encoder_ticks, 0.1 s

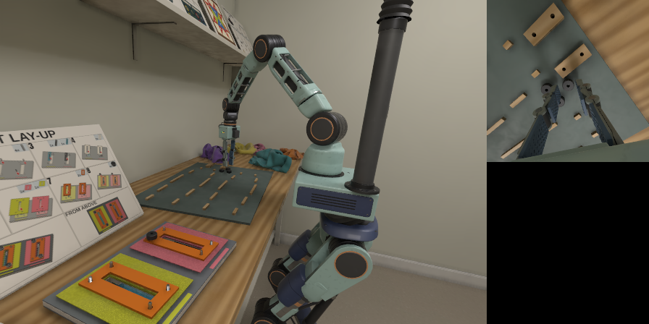R joints 18 39 -19 96 16 47 -23, 474 -276 57, 0 0 -100, -35 -94 0, 33. Torso joints 335. Base. Camera 47 845 359, 29 -93 -24, -95 -31 6
2255,2491,1837,3144,2225,2586,1784,33,335,0,0,2048

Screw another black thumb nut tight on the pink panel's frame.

2259,2508,1843,3146,2231,2567,1781,33,335,0,0,2048
